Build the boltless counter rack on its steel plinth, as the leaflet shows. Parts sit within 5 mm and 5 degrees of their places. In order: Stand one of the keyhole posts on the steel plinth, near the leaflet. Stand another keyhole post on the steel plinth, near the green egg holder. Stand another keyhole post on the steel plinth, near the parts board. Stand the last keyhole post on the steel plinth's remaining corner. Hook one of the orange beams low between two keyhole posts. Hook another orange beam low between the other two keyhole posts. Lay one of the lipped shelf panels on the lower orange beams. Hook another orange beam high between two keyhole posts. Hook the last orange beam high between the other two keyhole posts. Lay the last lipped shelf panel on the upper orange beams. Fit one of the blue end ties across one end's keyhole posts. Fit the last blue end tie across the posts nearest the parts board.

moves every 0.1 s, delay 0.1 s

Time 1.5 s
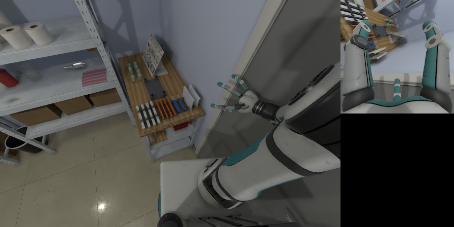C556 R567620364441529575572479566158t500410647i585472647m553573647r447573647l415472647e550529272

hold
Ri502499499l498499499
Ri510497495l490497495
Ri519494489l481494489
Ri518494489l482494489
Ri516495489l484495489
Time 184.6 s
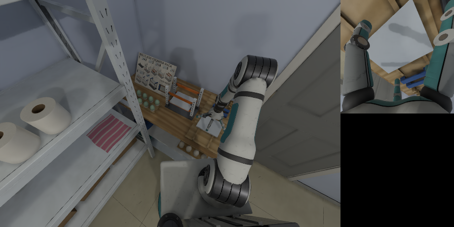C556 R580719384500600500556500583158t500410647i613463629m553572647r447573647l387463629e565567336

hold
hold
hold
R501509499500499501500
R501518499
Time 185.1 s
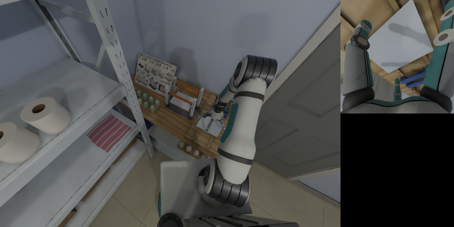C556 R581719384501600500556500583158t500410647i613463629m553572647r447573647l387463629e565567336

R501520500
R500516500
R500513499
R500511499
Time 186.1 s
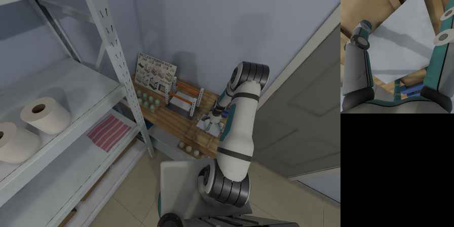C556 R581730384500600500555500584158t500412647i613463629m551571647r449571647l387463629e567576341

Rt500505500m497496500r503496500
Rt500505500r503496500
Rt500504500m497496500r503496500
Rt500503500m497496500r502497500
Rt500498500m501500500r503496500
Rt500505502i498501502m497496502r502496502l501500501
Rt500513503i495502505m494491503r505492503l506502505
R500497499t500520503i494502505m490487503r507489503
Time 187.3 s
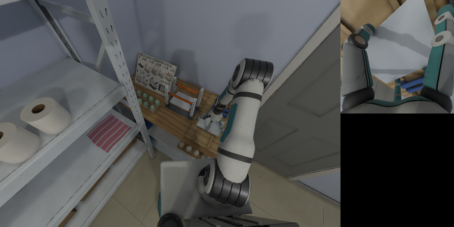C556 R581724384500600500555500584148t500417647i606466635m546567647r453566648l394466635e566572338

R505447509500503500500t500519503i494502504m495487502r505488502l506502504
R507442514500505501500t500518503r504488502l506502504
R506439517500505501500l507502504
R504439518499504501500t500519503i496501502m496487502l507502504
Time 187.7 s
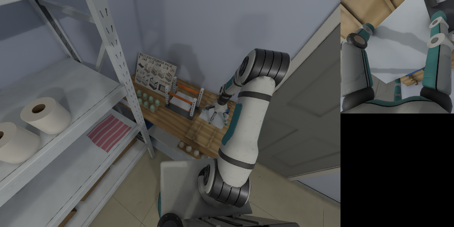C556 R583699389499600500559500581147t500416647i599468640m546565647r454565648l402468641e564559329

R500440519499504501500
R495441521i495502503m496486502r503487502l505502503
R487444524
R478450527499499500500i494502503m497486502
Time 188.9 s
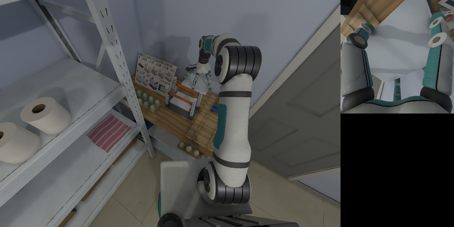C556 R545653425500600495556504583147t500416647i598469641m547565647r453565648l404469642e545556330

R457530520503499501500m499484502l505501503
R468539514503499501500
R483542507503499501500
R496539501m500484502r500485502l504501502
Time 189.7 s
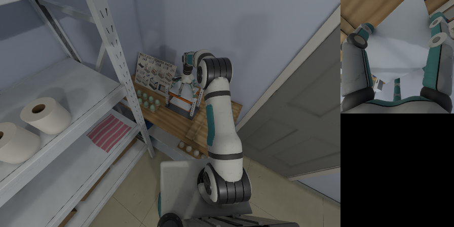C556 R527681434500600500555500584147t500415647i598469641m547565647r453565648l404469642e536572342

Rm501484502r500486502l505502503
R502498499
hold
hold
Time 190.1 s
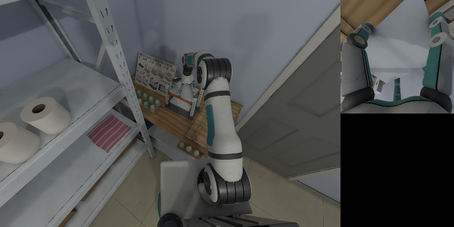C556 R528681434500600500555500584147t500415647i598468641m547565647r453565648l404469642e536573342

hold
Rm501484501r499486501
hold
R501500499
R502503500
R502504500
R502504499m502485501r498486501
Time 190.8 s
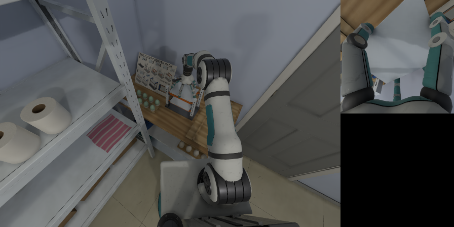C556 R528682434500600500555500584147t500415647i598468641m547564647r453565647l404469642e536574343

R501504499
R501505499
R501505499
R501504498
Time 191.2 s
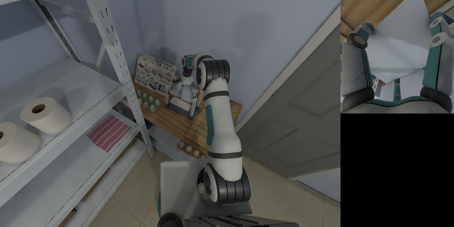C556 R528685434500600500555500584148t500415647i598468641m547565647r453565647l404469642e536575343

R501504498
Rm503484501r498486501
R501500499
hold
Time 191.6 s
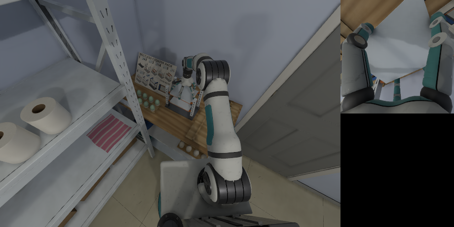C556 R528687434500600500555500584148t500415647i598468641m548564647r453564647l404469642e536576344

hold
Rt500512503i496501502m501491501r499492501l503501501
Rt500502500i499500500m500499500r500499500l501500500
Rt500499500i500501500m500501500r499500500l500500501
Ri500500501m501501500r499501500l501500501
Ri499500501l501500501
Rt500500501m502500500r499501500l499500499
Rt500497500i501500499m503503500r497503500l499500499
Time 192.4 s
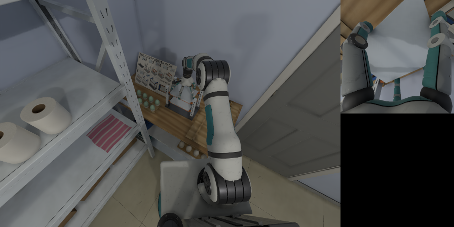C556 R528687434500600500555500584152t500413646i599468640m548566647r452566647l403468642e536576344

Rt500497500i503499498m505506500r496506500l493498495
Ri506498496m503505500l489496492
Ri511496491r498503500l484494487
R501496499m500501500l489496491
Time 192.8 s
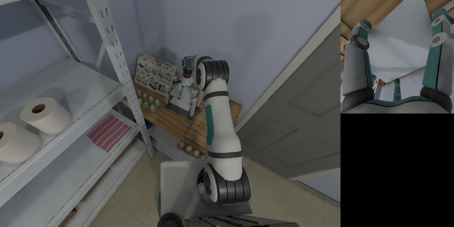C556 R528687434500600500555500584158t500410646i603467638m553572647r448572647l399467639e536576344

R501486499i508497493l495498495
R501476499l496499496
R501469498
R501468498
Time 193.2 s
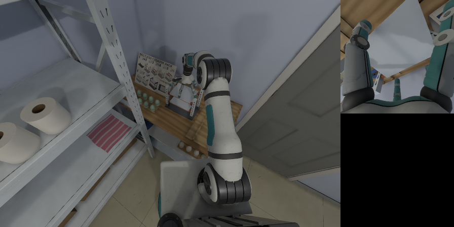C556 R528682434500600500555500584158t500410646i612463630m553573647r447573647l394466636e536574342

R501467499
R501473500
R501485499
hold
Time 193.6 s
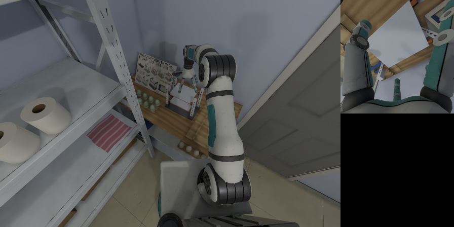C556 R528668434500600500555500584158t500410646i613463629m553573647r447573647l394466635e537568339

hold
R515495498499500499500t500502500m499499500r501499500l493498494
R531490496498501499500t500505500m497496500r503496500
R546487494497502500500t500508500m495494500r505494500
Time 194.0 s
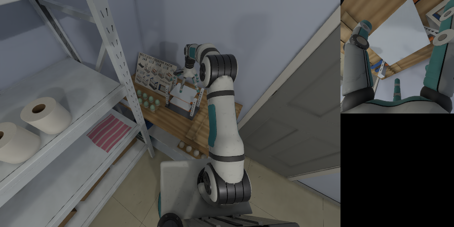C556 R532667434501600499555500584158t500411647i613463629m553572647r448572647l392465633e538568339

R556489492497503501500t500510500m494492500r505492500l497499497
R560493492499503501500t500510500m494492500r506492500
R561499492501503501500t500508500m494492500r506492500
R561504492502504501500t500506500m494492500r506492500
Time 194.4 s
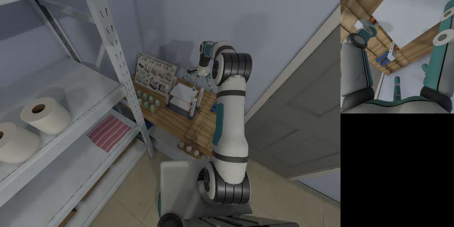C556 R554663431499600496558503582138t500423647i613463629m545562647r455562647l389464631e547566338

R561507491503506502500t500505500m493491500r506492500
R560508488505509505500t500506500m493491500r506492500
R558510483505511507500t500507500m494491500r506492500
R552520481503509505500t500508500m494491500r506491500
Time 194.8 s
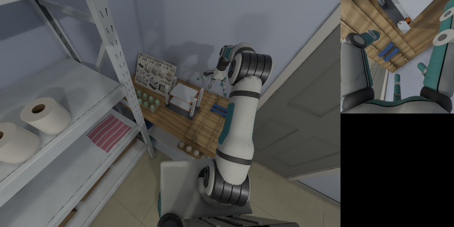C556 R580667427493600502566503575117t500431647i613463629m537552647r462553647l389464631e559564335

R544532481502505503500t500508500m493491500r506491500
R534544484500499499500t500508500m493491500r506491500
R525551486499495496500t500508500m493490500r507491500
R518555487499492495500t500508500m493490500r507491500
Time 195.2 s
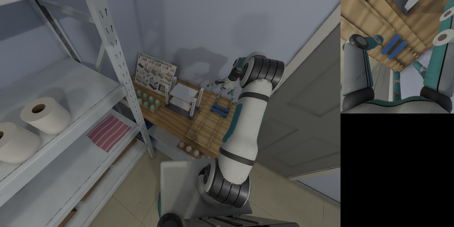C556 R597682420491600504569503572093t500441647i613463629m530541647r469542647l389464631e569568335

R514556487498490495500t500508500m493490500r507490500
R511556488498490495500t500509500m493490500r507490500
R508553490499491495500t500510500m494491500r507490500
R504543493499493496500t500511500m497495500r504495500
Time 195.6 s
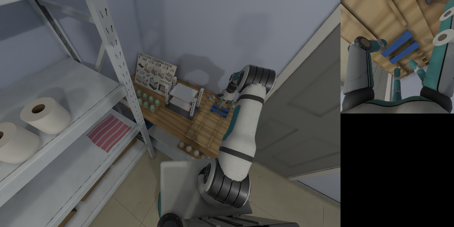C556 R603707415497600500558502581067t500451647i613463629m522530647r477531647l389464631e574580340

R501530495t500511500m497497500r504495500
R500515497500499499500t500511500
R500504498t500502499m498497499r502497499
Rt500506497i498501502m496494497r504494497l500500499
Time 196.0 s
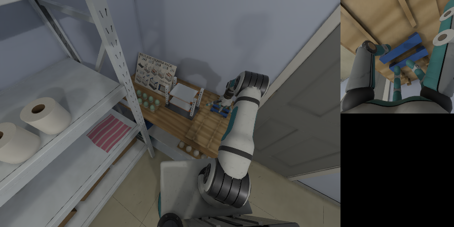C556 R604718413500600499554501584050t500465647i613463629m518526647r482525647l389464631e575588343

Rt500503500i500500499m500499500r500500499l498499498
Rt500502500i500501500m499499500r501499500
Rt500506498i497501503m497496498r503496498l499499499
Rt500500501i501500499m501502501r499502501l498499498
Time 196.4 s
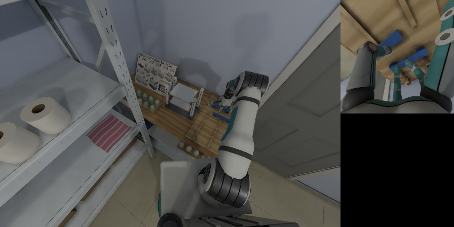C556 R604718414500600499554501584044t500468646i612464630m517523646r483523646l389464631e575588343

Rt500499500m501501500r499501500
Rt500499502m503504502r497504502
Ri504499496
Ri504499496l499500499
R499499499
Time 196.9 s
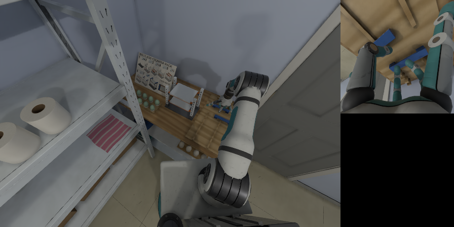C556 R604718414500600499555501584046t500469647i610465632m518525647r482525647l388463630e575588343

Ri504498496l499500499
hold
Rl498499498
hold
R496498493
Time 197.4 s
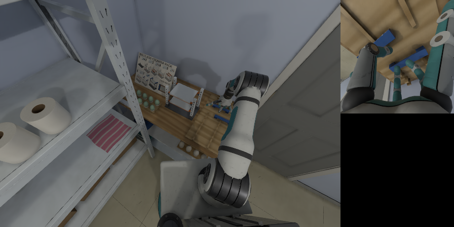C556 R604718414500600499555501584046t500469647i612464630m518525647r482525647l389464631e575588343

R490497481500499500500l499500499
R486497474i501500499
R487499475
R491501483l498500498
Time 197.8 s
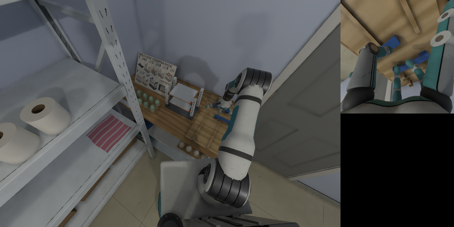C556 R601718407500600499554500584046t500469647i612463630m518525647r482525647l388464630e574582341

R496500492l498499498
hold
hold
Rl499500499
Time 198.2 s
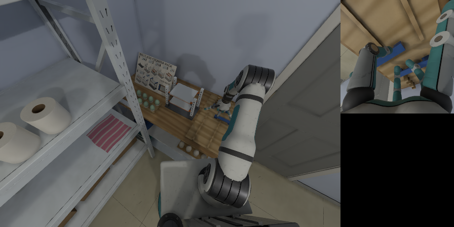C556 R599718403500600499554500584046t500469647i611464631m518525647r482525647l388464630e573579340

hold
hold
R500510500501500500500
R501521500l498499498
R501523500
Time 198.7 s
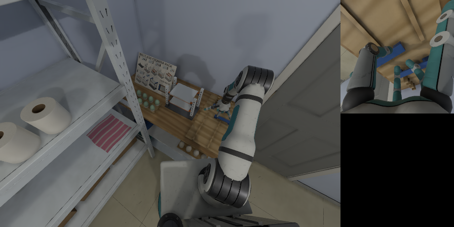C556 R599721403500600500554500584046t500469647i611464631m518525647r482525647l389464631e573580341

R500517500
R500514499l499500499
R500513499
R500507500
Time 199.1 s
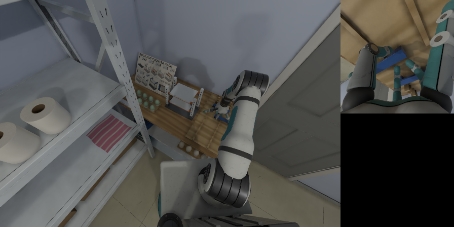C556 R599728403500600500554500584046t500469647i611464631m518525647r482525647l387463629e574587343

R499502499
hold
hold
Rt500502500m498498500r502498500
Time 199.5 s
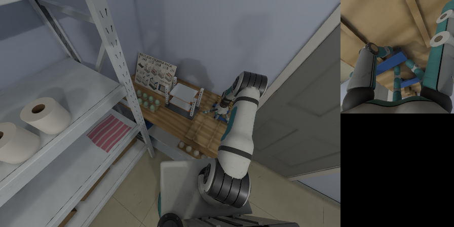C556 R599730404500600500554500584046t500469647i611464631m518525647r482525647l389464631e574589344

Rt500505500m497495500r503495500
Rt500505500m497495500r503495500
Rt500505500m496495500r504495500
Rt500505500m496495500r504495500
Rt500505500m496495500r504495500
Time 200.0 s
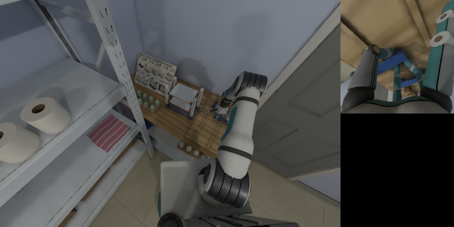C556 R599730404500600500554500584035t500475647i611464631m515520647r485520647l389464631e574589343

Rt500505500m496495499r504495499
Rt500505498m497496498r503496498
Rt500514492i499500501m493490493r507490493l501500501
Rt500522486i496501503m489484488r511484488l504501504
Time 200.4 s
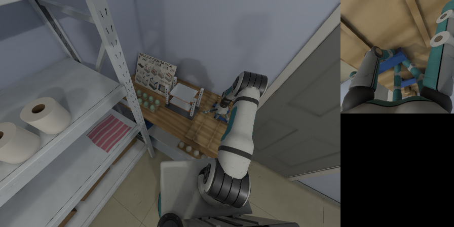C556 R599730404500600500554500584028t500477648i611464631m512517648r488518648l389464631e574589343

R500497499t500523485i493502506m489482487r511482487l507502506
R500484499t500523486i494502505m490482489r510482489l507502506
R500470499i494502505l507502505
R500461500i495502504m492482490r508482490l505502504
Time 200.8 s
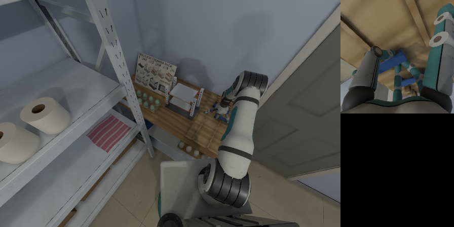C556 R599728403500600500554500584024t500479646i606466636m509516646r490516646l394466636e574587343

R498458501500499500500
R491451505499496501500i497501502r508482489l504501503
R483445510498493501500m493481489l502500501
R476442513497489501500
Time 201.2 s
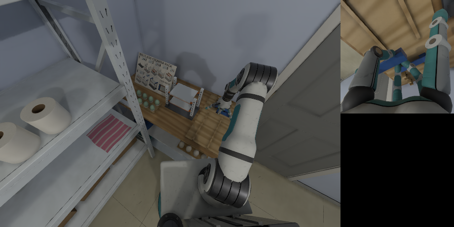C556 R597710405500600500552500586024t500479646i601467640m509516646r490516646l399467640e571574338

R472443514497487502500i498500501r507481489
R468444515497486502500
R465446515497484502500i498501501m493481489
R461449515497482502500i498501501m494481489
